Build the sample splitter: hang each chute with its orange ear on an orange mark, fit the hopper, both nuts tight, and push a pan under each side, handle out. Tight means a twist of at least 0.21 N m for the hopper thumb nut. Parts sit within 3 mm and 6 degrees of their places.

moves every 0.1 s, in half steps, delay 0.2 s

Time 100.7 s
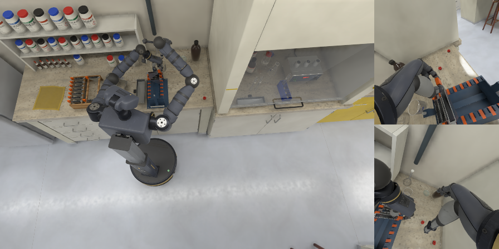C570 R459805502500600500518500598096t515488623i521606624m504606625r487607622l472604602e508794431 L444853494504597475401501489008t515470624i515438626m507455564r490458558l478459552e359840466

hold
hold
hold
hold
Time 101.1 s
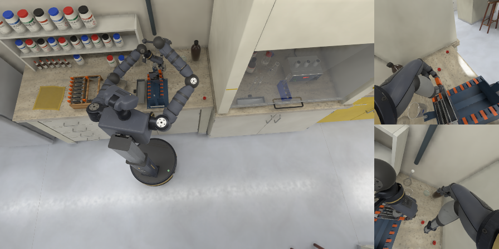C570 R458805502500600500518500598096t515488623i521606624m504606625r487607622l472604602e508794431 L445853494503597475400501492008t516470625i515438626m507455564r490458557l478459552e361840466

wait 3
L499508498
L497520499502502499500
L497542499
L497558499500504500500
L497572497
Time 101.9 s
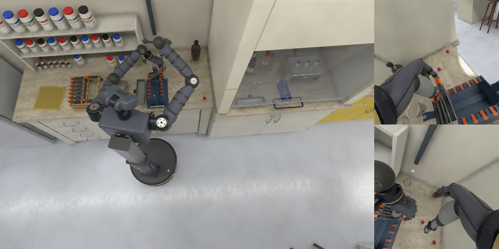C570 R458805502500600500518500598096t515488623i521606624m504606625r487607622l472604602e508794431 L445855494503597475400501493008t516470625i515438626m507455564r490458557l478459552e360841466

L497576499
L498574501502500499500
L498566501e491526489
L495550502
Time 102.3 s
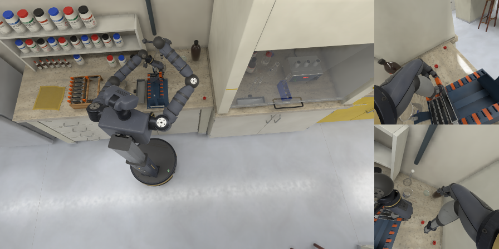C570 R458805502500600500518500598096t515488623i521606624m504606625r487607622l472604602e508794431 L445870494502597475400501495008t516470625i515438626m507455564r490458557l478459552e359849463

L494536505
L494524505
L495518502
L496514500
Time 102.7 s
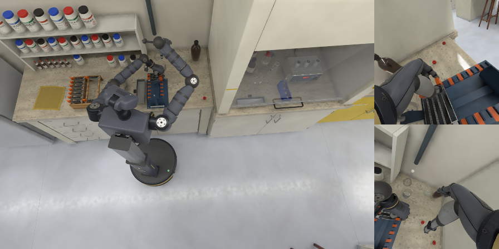C570 R458805502500600500518500598096t515488623i521606624m504606625r487607622l472604602e508794431 L444881495503597476400501494008t516470625i515438626m507455564r490458557l478459552e357853461

L499512498
hold
Lt499492498i501509497
hold
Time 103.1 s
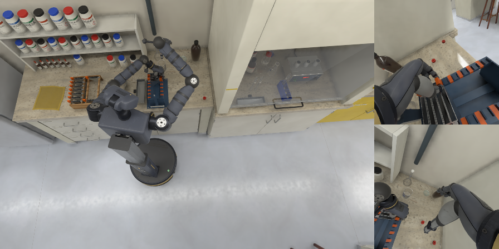C570 R458805502500600500518500598096t515488623i521606624m504606625r487607622l472604602e508794431 L443884495503597476400502495008t516470625i515438626m507455564r490458557l478459552e357855461

hold
hold
hold
L498500501
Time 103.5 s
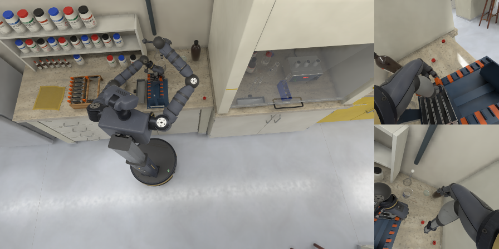C570 R458805502500600500518500598096t515488623i521606624m504606625r487607622l472604602e508794431 L443885495503597476400501495008t516470624i515438626m507455564r490458557l478459552e357855461

hold
hold
L497498499t500496499i501505499
Lt500501500i500501500
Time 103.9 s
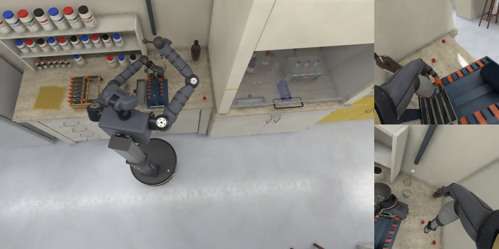C570 R458805502500600500518500598096t515488623i521606624m504606625r487607622l472604602e508794431 L443885495503597476400501495008t516470624i515438626m507455564r490458557l478459552e357855461

L498498501t500502500i500499500
L498496501t500503500i500498500
L500488500t500504500i500497499
L499476498t500507500i500492499m500500502r500500502l500500502
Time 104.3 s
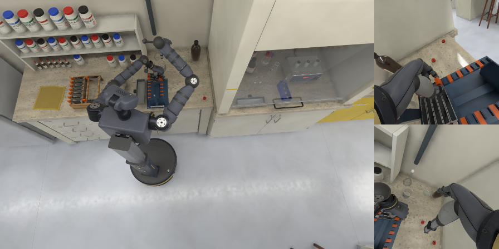C570 R458805502500600500518500598096t515488623i521606624m504606625r487607622l472604602e508794431 L443885495503597476400501494010t516471625i515437626m507455564r490458557l478459552e356855461

L497454499t500509500i500488499m500501505l500501504
L489440501i500491500m500501506r500502506
L466448502503500501500m499500506l501502503
L436470505505500502500m499500505r500500503l501501503
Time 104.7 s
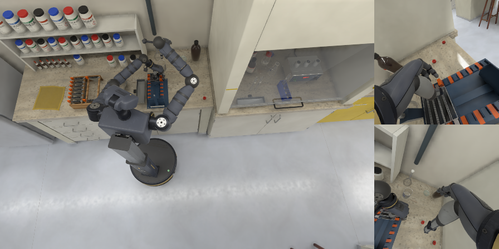C570 R458805502500600500518500598096t515488623i521606624m504606625r487607622l472604602e508794431 L443881495503597476400501494019t516477625i515431625m507455566r490458558l478459553e356853462

L405492508507500501500r500500502l501501503
L382506510509500500500r500500502
L371512511509500500500
L370512509509500500500r500500502e391508473
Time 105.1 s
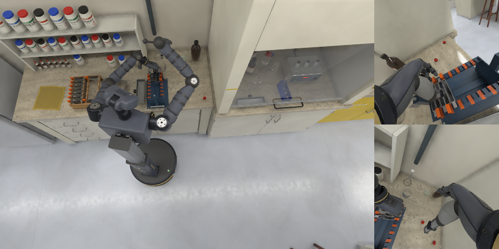C570 R458805502500600500518500598096t515488623i521606624m504606625r487607622l472604602e508794431 L434872496502598479400501494027t516482625i515424625m506456573r490459563l479461558e346852462

L370514509512500501500
L371512511512500501500
L371512511510500502500
L371512511510498502500
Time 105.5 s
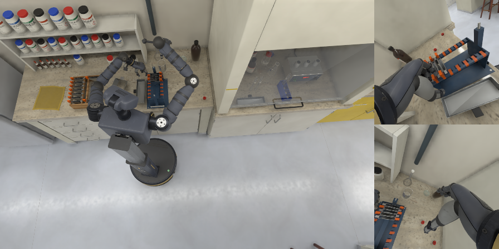C570 R458805502500600500518500598096t515488623i521606624m504606625r487607622l472604602e508794431 L403875498502599488400501494027t516482625i515424625m506456574r490460566l479461559e323854456

L371514511510500502500
L371514511510500502500
L371514511510500502500
L371512511510500502500
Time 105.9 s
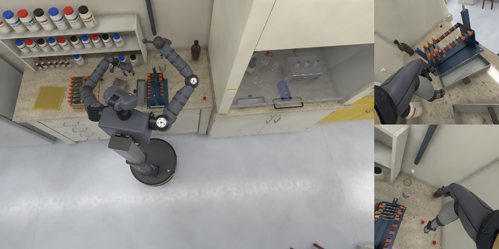C570 R458805502500600500518500598096t515488623i521606624m504606625r487607622l472604602e508794431 L375878501501600496400501494027t516482625i515424625m506456574r490459566l479461559e304854446

L371512511510500502500
L371512511512498501500
L371514511512498501500
L371514511510500502500
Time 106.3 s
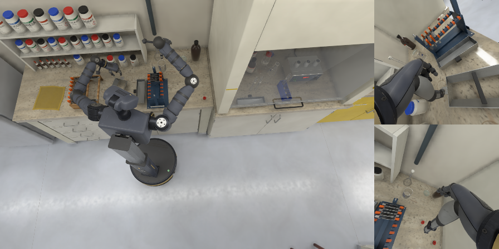C570 R458805502500600500518500598096t515488623i521606624m504606625r487607622l472604602e508794431 L347880503500600503400500493027t516482625i515424625m506456574r490459566l479461559e290850434

L371514511510500502500e471474469
L371512511510500502500e476474476
L371512511512500501500e484480483
L373512510512500501500e491486495
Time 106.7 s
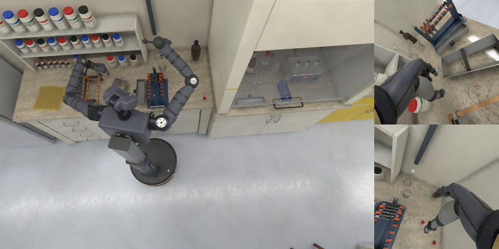C570 R458805502500600500518500598096t515488623i521606624m504606625r487607622l472604602e508794431 L319883506500599511400500493027t516482625i515424625m506456574r490459566l479461559e282845426

L377512510510500502500
L384512511510500502500
L405512508508500503500
L430510506506500504500
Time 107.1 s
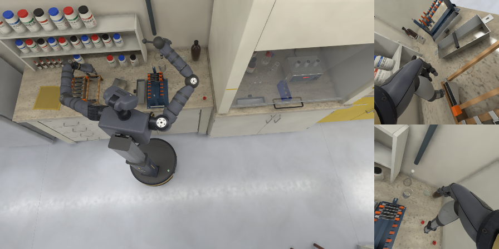C570 R458805502500600500518500598096t515488623i521606624m504606625r487607622l472604602e508794431 L292886508499598519400501493027t516482625i515424625m506456574r490459566l479461559e280842424

L460512503
L483514501
L496510502
hold
